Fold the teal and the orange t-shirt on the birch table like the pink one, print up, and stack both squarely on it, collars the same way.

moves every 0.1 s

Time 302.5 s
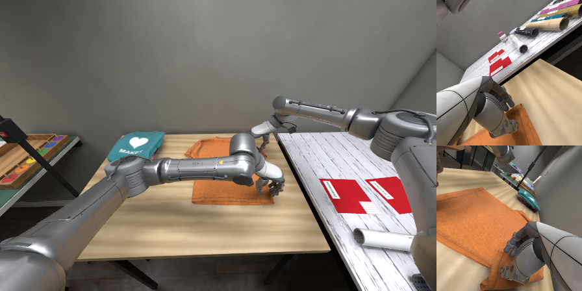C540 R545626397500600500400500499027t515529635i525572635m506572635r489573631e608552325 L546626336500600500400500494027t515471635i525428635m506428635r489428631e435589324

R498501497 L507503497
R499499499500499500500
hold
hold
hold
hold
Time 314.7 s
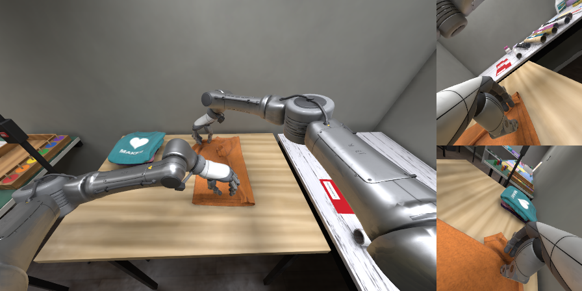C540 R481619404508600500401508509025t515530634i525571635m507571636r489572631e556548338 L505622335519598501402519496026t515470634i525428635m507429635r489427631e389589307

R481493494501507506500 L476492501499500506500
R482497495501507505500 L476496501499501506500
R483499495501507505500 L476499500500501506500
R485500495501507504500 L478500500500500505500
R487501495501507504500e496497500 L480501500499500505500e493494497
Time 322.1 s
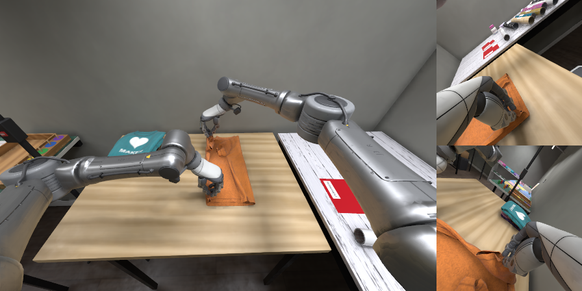C540 R491610405494600500400494495000t518546633i525560635m506559635r489555631e567549338 L493625336490599499401490496000t518454633i525439635m506441635r489445631e390579312

R530507500499497504500t501511495i498490496 L510501499500500503500t501487495
R529508499499497504500t501511495 L509502499500500503500t501487495m500504498
R526509500500498504500t501511495e511510498 L507503499500500504500t501487495
R522510499500498503500t501512496 L506503499500500504500t501487495
R519510499499498503500t501512496 L505502499500500503500t501487495
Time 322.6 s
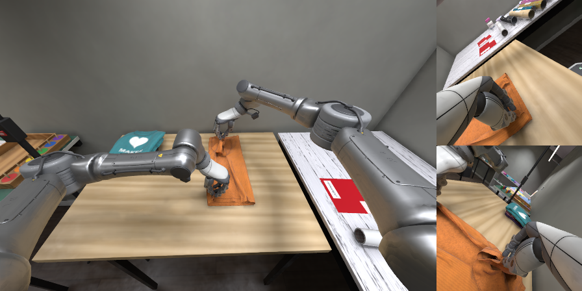C540 R505614406487599499401487490000t518546632i524560635m506558635r489554631e577554336 L496626336483599499402483496000t518455633i524440635m507441635r489445631e396578316

R516511499499498504500t501512496 L505503499500500502500t501487495
R513512499499498504500t501511496 L504504499501500502500t501487495
R511514499500498503500t501511495 L504504500501500503500t501487495
R510514498500498503500t501511495 L504503500t501487495
R509514498500498503500t501511495 L503503499500500502500t501487495
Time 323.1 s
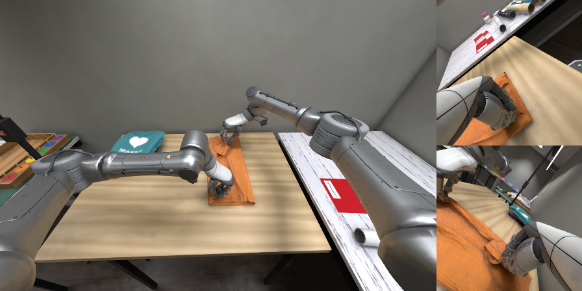C540 R512621406481598497403481486000t518546632i524560635m506559635r489554631e579561335 L499628337479598499402479496000t518455633i524440635m507441635r489445631e400578318

R507514499500498503500t501512496 L502504498500500502500t501487495
R506513499499499503500t501512496 L501503499500500502500t501487495
R504508498t501512496 L501502499t501487495
Rt501511495 Lt501487495
Rt501511495 Lt501487495
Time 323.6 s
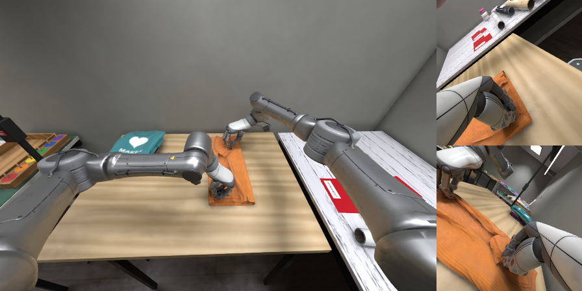C540 R515627406476597496404476485000t518546633i524560635m506559635r489554631e576565335 L499630336476597499403476496000t518455633i524440635m507441635r489445631e402579319

Rt501511495 Lt501487495
R500498498501500500500t501511496 Lt501487495
R502499498t500507497i499493497m500498499r500502500 L502499499t500491497i499507497m500502499r500498500
R505499498t499499500i500498499m500501500r500506500 L504499499t499500500i500502499m500499500r500495500
R506499498t498491502i500504500m500506501r500508500e494498501 L504499500t498508501i500496500m500494501r500491500
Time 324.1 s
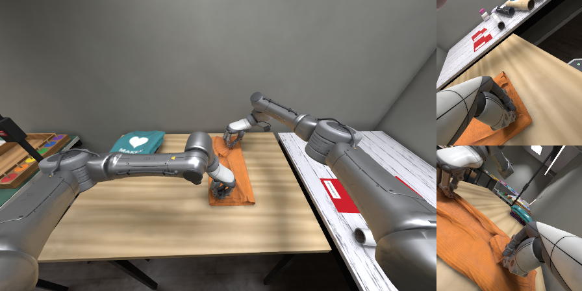C540 R516627407476597496404476485000t518545632i525560635m506559635r489557631e577565335 L500630336476597499403476496000t518455633i525440635m507441635r489443631e403579320

R506499498t499492502i500503500m500504501 L504499500t499506501i500499500m500497500r500495500
R505499498t498491502i500506501m500506501r500507500 L504499499t499508501i500495500m500495500r500494500
R505499498t499497500i500502500m500502500r500503500 L504499498t499503500i500498500m500499500r500498500
R505499498t499496500i500504500m500504500r500505500 L505499499t499505500i500495500m500496500r500495500
R507498498t499494500i500506500m500506500r500507500 L506498499t499507500i500493500m500493500r500493500
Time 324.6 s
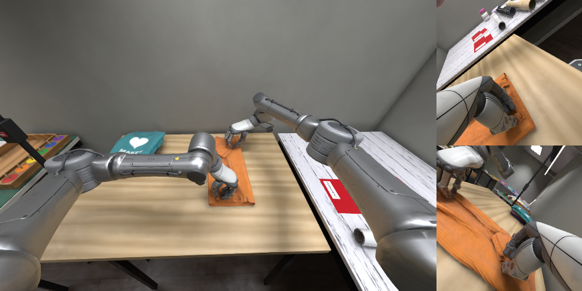C540 R519628407476597496404476485014t516535634i525566635m506566635r489566631e578565335 L503631337476597499403476496013t516464634i525435635m507435635r489434631e405580320

R513492498500502498500i500506500m500506500 L509493499500498498500
R518486497500504496500 L512487500500496495500
R518485496501506495500 L511486500501495494500
R514488496501507495500 L507488499501494494500
R511489494500508497500 L502491499501493496500
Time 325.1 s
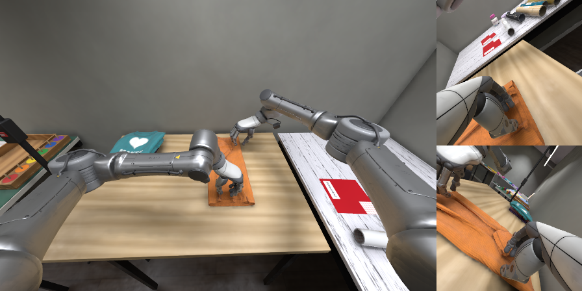C540 R526624406482598499402482491026t515530635i525571635m506572635r489572631e590561332 L508626337483598498402482490025t515470634i525429635m507429635r489428631e406580320

R509490493499509498500e521488493 L498493499501492497500i500499500m500499500
R509490490499510498500 L496493499501491497500
R508489487500511498500 L495492499501490497500
R508489483500512498500 L493492499501489497500
R508490480499513498500t500499500i500501500m500501500 L491493499501488497500t500501500r500499500
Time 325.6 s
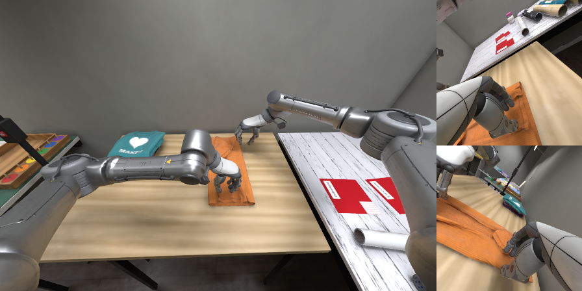C540 R532618401487599501402487513026t515530635i525572635m506572635r489572631e606552326 L506621337490599498405490471026t515470634i525428635m507428635r489428631e402583318

R508491477499514498500 L489493500501488497500
R507491474500514497500 L488494500502487497500
R506492472500515497500e521471483 L488494499502487497500
R505493469499515498500r500501500e516467484 L488495499501486497500
R503495468499515498500e512469485 L489497500501486497500
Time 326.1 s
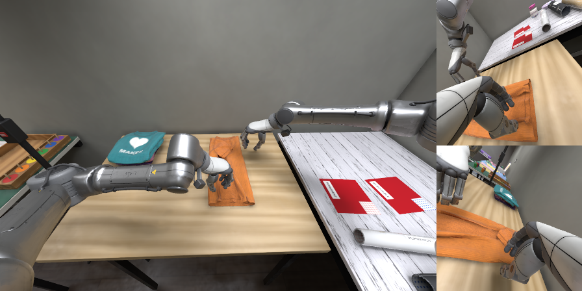C540 R537614387493600503408492539028t515529635i525572635m506573636r489573631e620537316 L501618337497600498415496448027t515471634i525428635m507428635r489427631e395587312

R502497468499516497500e513482485 L491498500502486497500
R500498468498516498500e514496486 L493498500502486498500
R499500469498516499500t500499500 L494499500501486499500t500501500i500499500m500499500r500499500
R497502470499516499500 L496500500500486500500
R496502471499515500500 L496501500500486500500
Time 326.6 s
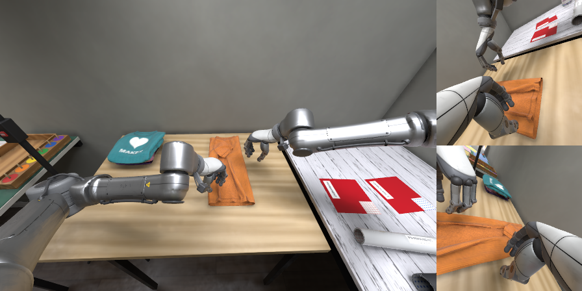C540 R537613370498600502424497565028t515528635i525572635m506573636r489573631e629535308 L497618338500600500432500427028t515472634i525427635m507427635r489426631e395593309

R495503471499514500500 L496501500500487501500
R493504472499513499500i500501500m500501500r500501500 L496500500500488501500
R492505472499513499500 L497500500500488500500
R492506473499512500500 L498502499500489500500
R493505475499510500500 L498502499501490501500
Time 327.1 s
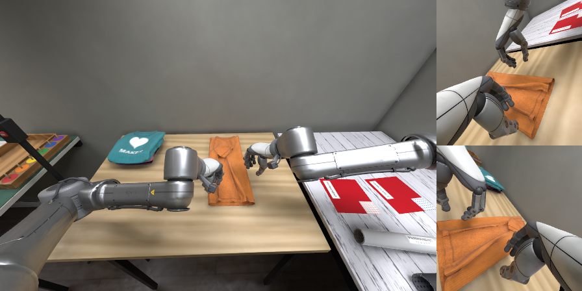C540 R534616355498600501443498582029t515528635i525573635m506574636r489574631e632545305 L495619338500600499451500413029t515472634i525427635m507427635r489426631e399597309

R493506476499510499500 L498501500501491501500
R492506477499509499500 L499501500500492500500
R492505479500508499500e492510509 L499502500500492500500
R494504484500506499500 L499502499500494500500
R495503489499504500500 L499501499500496500500
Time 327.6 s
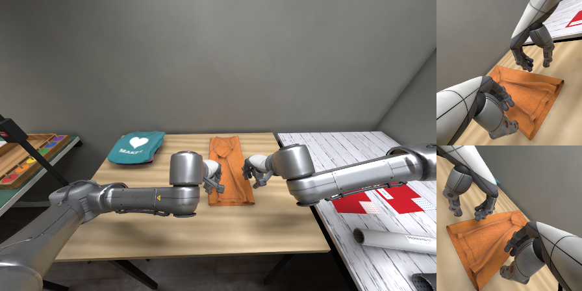C540 R531619345499600501457499590029t515528635i525573635m506574636r489574631e629551308 L495620339500600500464500407029t515472634i525427635m507427635r489426631e402600309

R491502491e489486512 L499500499500497500500
R489502491500502500500e474448523 L500500499500498500500
R497502492500503499500e467425522 L499500500500498500500
R505499496499503499500e478447509 L498500500501498500500
Re494479501
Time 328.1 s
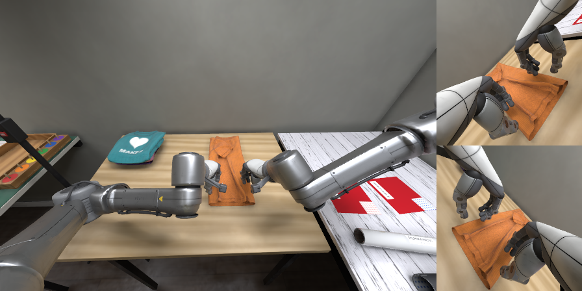C540 R530620340500600501462499592029t515528635i525573635m506574636r489574631e619529316 L495621339500600500470500405029t515472634i525427635m507427635r489426631e404601309

L501499498
hold
hold
hold
R499500499 L499499499
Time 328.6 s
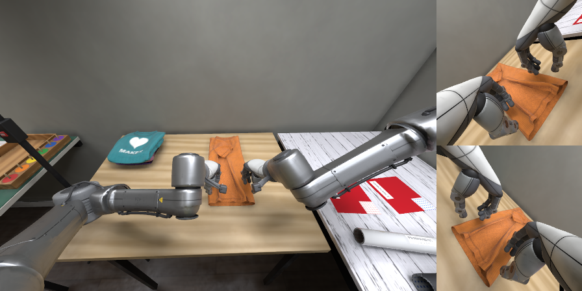C540 R530620340500600500462500593029t515528635i525573635m506574636r489574631e619528315 L495621339500600500470500405029t515472634i525427635m507427635r489426631e404601309

R498500499 L499499499
hold
hold
hold
B496500500
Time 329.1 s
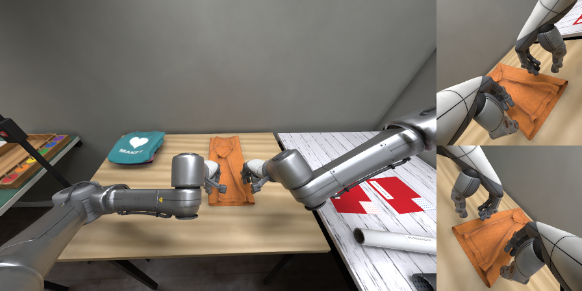C540 R529621340500600500462500593029t515528635i525573635m506574636r489574631e618529316 L495621339500600500470500405029t515472634i525427635m507427635r489426631e403601309

B488500499
L499498498500500500500 B481500498
B484500499
hold
hold
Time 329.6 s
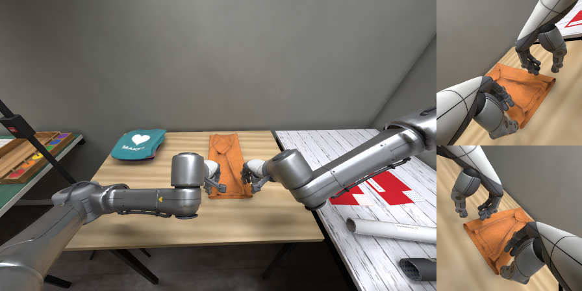C539 R529620341500600500462500593029t515528635i525573635m506574636r489574631e618529318 L494620340500600501470501405029t515472634i525427635m507427635r489426631e403601311

L499503504
hold
hold
hold
L500499499
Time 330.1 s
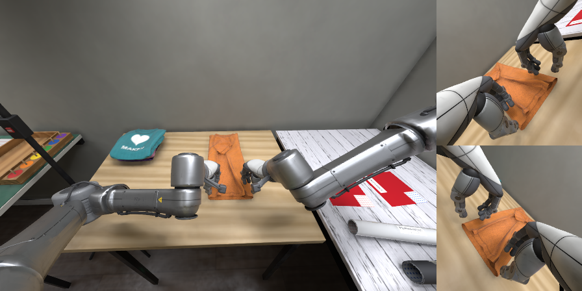C540 R529620341500600500462500593029t515528635i525573635m506574636r489574631e618529316 L494620339500600500470500405029t515472634i525427635m507427635r489426631e403601310

hold
hold
hold
R499503498 L500503498
R499507499 L500507499
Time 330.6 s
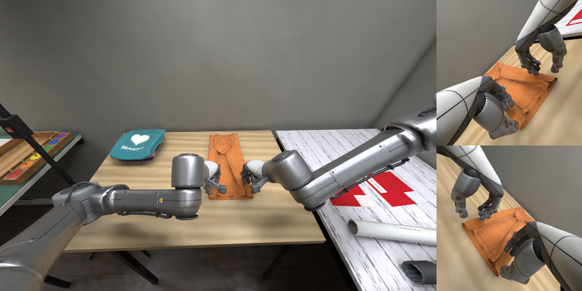C540 R529622340500600500462500593029t515528635i525573635m506574636r489574631e618529316 L495622339500600500470500405029t515472634i525427635m507427635r489426631e403601309

R498510499 L499510499
R498512499 L499512499500499500500
R498513499 L500514499
R498514498501501499500 L500515499
R498514498 L500514499
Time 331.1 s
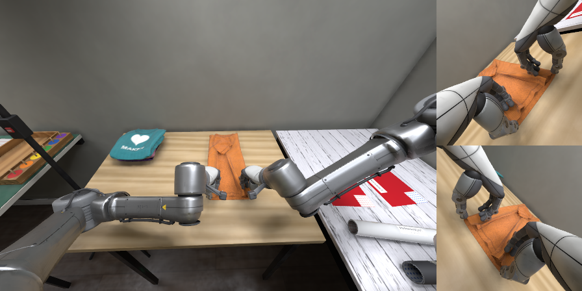C540 R529628340500600500463500593029t515528635i525573635m506574636r489574631e617536319 L495628339500600500470500404029t515472634i525427635m507427635r489426631e403605306

R498513499e496511505 L500513499500499500500
R499511499e497506504 L500510499
R499508499 L500508498
R499505498 L499505499
R500504498499500500500 L499503499m499499501r500499500
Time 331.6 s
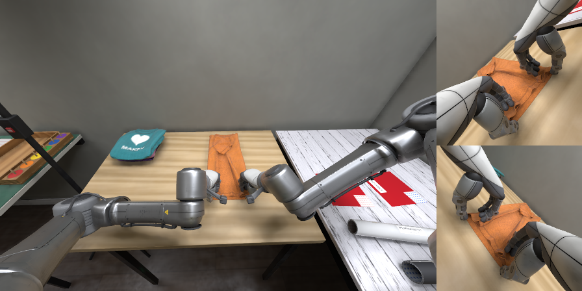C540 R528633341500600501463499593029t515528635i524573635m506573635r489574631e615540321 L495633339500600501471501404029t515472634i524427635m507427635r489426631e403607304

R500504499i501501501 Li501499501
hold
Ri501502501
Rm501502500 Lm500498501r500500501
Rt500502500i501501501m500499500r500499500 L500503499t500498500i500501500m500501500r500501500
R500504499t500505499i500499500r500495500 L500503500t500496499i500502499r500505500
R499504500t501511497i500496499m500497499r500494500 L500503501t501489498i499506499m500502500r500507500
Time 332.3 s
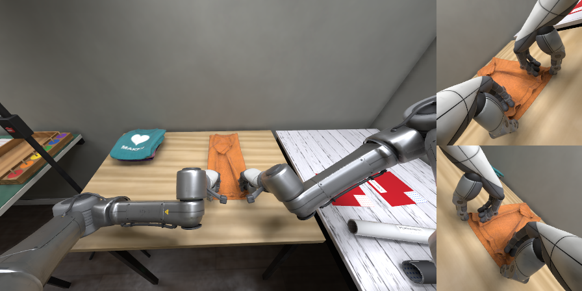C540 R528633341500600501463499593024t515532634i525571635m506572635r489571631e615540320 L495633340500600501471501404024t515469634i525429635m506428635r489429631e403607304

R499504501t501517495i499493498m500496499r500495500 L500503501t501484496i499509498m500504499
R499504501t501514496i499493499m500496499 L500502501t501486496i499508498
R499503500t500508498 L500502501t500491497i500506498m500503499r500503500
R500502500t499504499i500496500m500498500r500498500 L501502502t499495498i500504499m500502500
R500503501t499503499m500498500r500498500 L501501502t499497500r500502500
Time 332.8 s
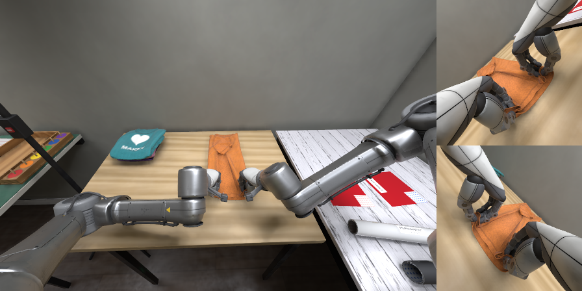C540 R527633342500600501463499593004t518546630i524564633m506567634r489567631e615540321 L495633341500600500471500404003t518454630i524437633m506434633r489434631e403607304

R500503501t499504499i500496499m500498500r500497500 L500501501t499497499i500503500m500501501
R500503501t499504499m500498500 L500501502t499496499i500503500m500501501r500502500
R499503502t499504499r500498500 L500501502t499495499i500504500m500501501r500502500
R499502502t499505499i500497500m500499500 L501501502t499494498m500501500r500502500
R499502502t499505498m500499500r500499500 L501501502t500493498i499504499m500501500r500502500
